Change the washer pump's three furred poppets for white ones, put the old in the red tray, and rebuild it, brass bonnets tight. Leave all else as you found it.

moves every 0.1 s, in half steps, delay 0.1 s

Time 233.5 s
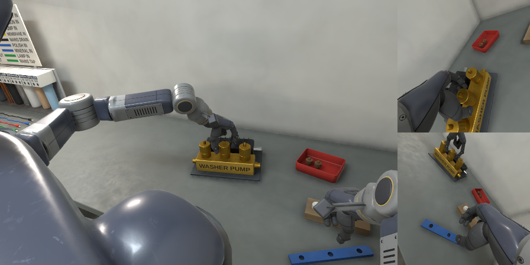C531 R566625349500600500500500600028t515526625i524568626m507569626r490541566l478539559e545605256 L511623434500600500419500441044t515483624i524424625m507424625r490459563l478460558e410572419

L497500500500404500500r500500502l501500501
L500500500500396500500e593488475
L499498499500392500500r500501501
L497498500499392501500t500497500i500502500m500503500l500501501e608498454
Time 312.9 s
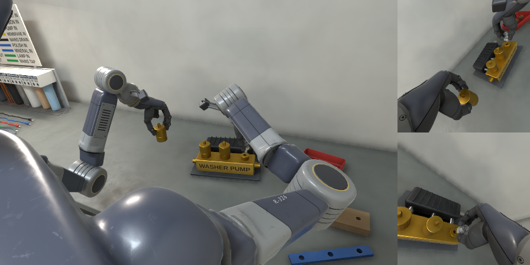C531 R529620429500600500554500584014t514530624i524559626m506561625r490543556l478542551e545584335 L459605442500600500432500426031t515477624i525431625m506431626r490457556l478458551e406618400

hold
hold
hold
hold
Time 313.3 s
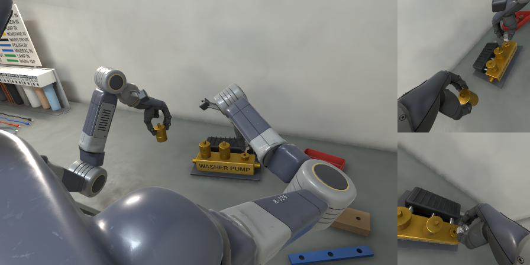C531 R529619429500600500554500584014t514531624i524559626m506561625r490543556l478542551e545584335 L459605442500600500432500426031t515477624i525431625m506431626r490457556l478458551e406618400

R497508500
R496518502
R494520500
R499514499
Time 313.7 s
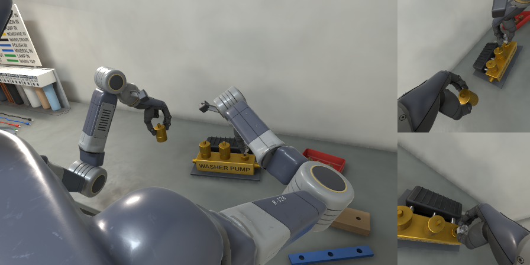C531 R528622430500600500554500584014t514531624i524559626m506561625r490543556l478542551e545585336 L459605442500600500432500426031t515477624i525431625m506431626r490457556l478458551e406618400

R500506497
hold
hold
R500508497
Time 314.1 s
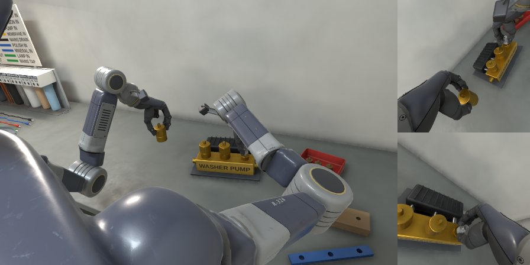C531 R528624430500600500554500584014t514531624i524559626m506561625r490543556l478542551e544587335 L459605442500600500432500426031t515477624i525431625m506431626r490457556l478458551e406618400

R500516497t501509498i499496499m500496499
R500512497t500503499i500499499m500499499
Rt500499500i500501500m500501500 Lt503486497i498507498
Rt500498500i500502500m500502500
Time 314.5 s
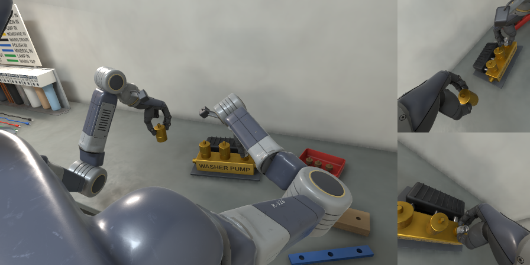C531 R528626430500600500554500584016t514530625i524560626m506561625r490543556l478542551e544588335 L459605442500600500432500426031t515477624i525431625m506431626r490457556l478458551e406618400

Rt500497500i500503500m500503500
Rt500496500i500504500m500504500
R499494499t501496500i500507500m500505500r500498504l501498502 Lt501484496i499509498
R499472499t501498500r500499504l500499503
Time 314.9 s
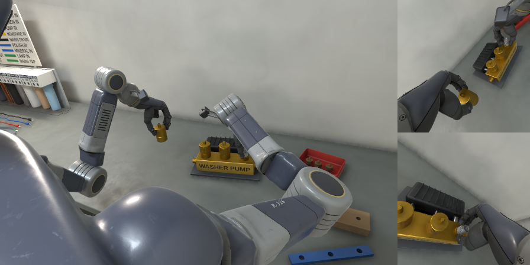C531 R528626430500600500554500584024t514526625i524564626m506565625r490543556l478542551e544588335 L459605442500600500432500426031t516477624i524430625m506432626r490457556l478458551e406618400

R500450497t501500500r500498507l500498506
R503436489e507468504
R508434477500498500500r500500503l500500502e517468491 L504496496501498499500
R523454450500492500500r500500502l501500502e533486463 L527496492501484499500
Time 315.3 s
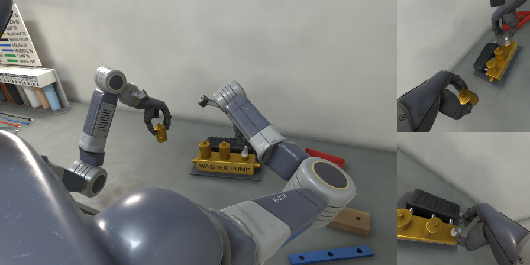C531 R528615429500600500554500584028t515525625i524569626m506568625r490540563l478539557e545584336 L459605442500600500433500426031t516476624i524430625m506432626r490457556l478458551e406618400

R537482419500484500500r500500502e548512427 L555498486500472500500
R546498403500482500500l501499502e549526408 L582496481500466500500
R547506401499482501500r500500501e540530403 L600496480501464501500
R545514404499480501500l500500501e532534397 L604498478501464501500
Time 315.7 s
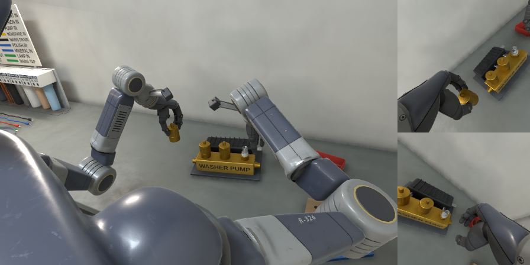C531 R538612409500600500542500591028t515525625i524569626m506568625r490540566l479539559e556586316 L476605439500600500453500412031t516476624i524430625m506432626r490457556l478458551e418614401

R543518406500480500500e522534396 L601496481500466500500
R540520406500482500500e512534395 L600496482500466500500t500485496
R540520406499482501500e501532398 L600496480501464499500
R542520404499482501500e492530398 L600498480501464499500
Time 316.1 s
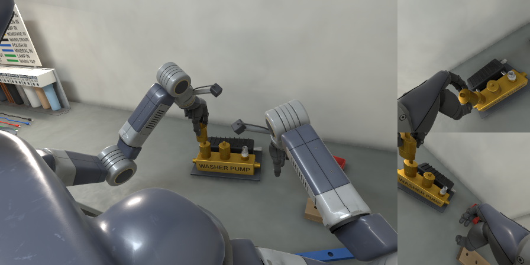C531 R546616390500600501530499595028t515525625i524569626m506568625r490540566l479539560e559592297 L496604435499600500475499403031t515476624i524430625m506432626r490457556l478458551e432608400

R543518406499482499500e484528401 L600498480501466499500
R541518409499482499500e477526406 L599498481501466499500
R539518410500482500500 L593498484500466497500
R539518410500482500500 L570510487500466497500
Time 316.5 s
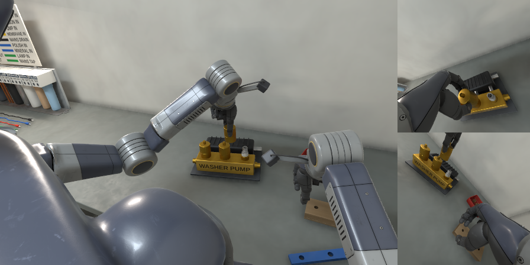C531 R556620370500600500517500599028t515525625i524569626m506568625r490540566l479539560e556599274 L519605431499600500502500400031t515476624i524430625m506431626r490457556l478458551e451595393

R539518410499482499500 L545520491501468499500
R532516423497482500500 L518518495500480500500
R526510441499482501500 L501508499
R513504466500488500500e490498479
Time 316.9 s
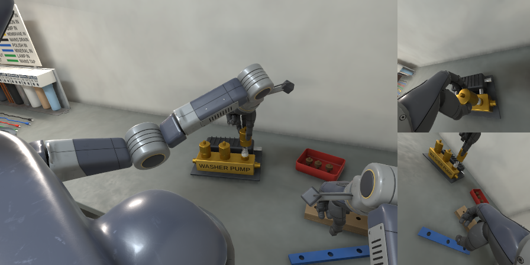C531 R565624351500600500503500600028t515525625i524569626m506568625r490540566l479539560e547604258 L528608429499600500521500402031t515476624i524430625m506431626r490457556l478458551e462584385

R504502487499496499500 L496498502500500497500
R498500496
L496498499
hold
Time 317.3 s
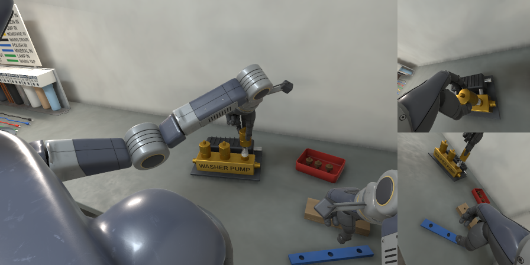C531 R566625348500600500499500600028t515525625i524569626m506568625r490540566l479539560e545604255 L528608429500600500521500402031t515476624i524430625m506431626r490457556l478458551e462585385

L496498499
R497498500
hold
R497498500
R496498502 L493496499
hold
R494498500 L494498500
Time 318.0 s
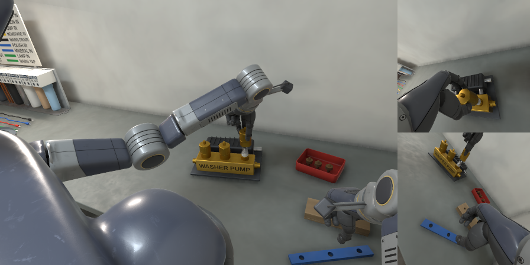C531 R566625349500600500499500600028t515525625i524569626m506568625r490540566l479539560e545604255 L528608429500600500521500402031t515476624i524430625m506431626r490457556l478458551e461585385

hold
hold
Ri500501500
Rt500494501i499508501m500493496
Rt500481502i496521502m499482481
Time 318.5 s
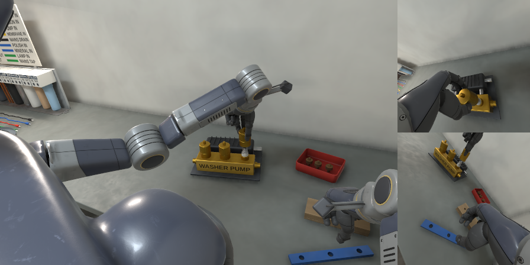C531 R566625349500600500499500600028t515525625i524569626m506568625r490540566l479539560e545604256 L528609429500600500521500402031t515476624i524430625m506431626r490457556l478458551e461585385

Rt500470500i496530500m500476462
Rt501471497i495526496m501484461
Rt501481496i495515496m501496473
Rm500500487
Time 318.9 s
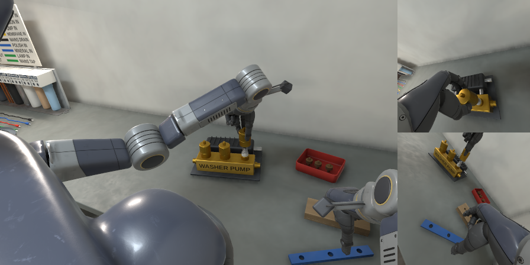C531 R566625349500600500499500600060t515497625i519599626m506543588r490540566l479539560e545604256 L528608429500600500521500402031t515476624i524430625m506431626r490457556l478458551e461585385

Rt500497499m500500495
Rm500500498
hold
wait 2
Rt500506502i500498501 L496518499
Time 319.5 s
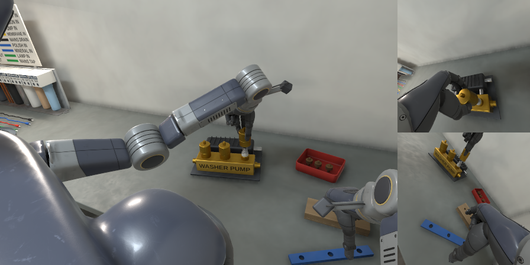C531 R566625349500600500499500600071t515488623i516606624m506543574r490540566l479539560e545604256 L528608429500600500521500402031t515476624i524430625m506431626r490457556l478458551e461585385

Rt499515501i499489501 L496538499
Rt500515499i499489502 L494546500
Rt500511496i500488499 L494544500
Rt500508491i500488490 L496534499
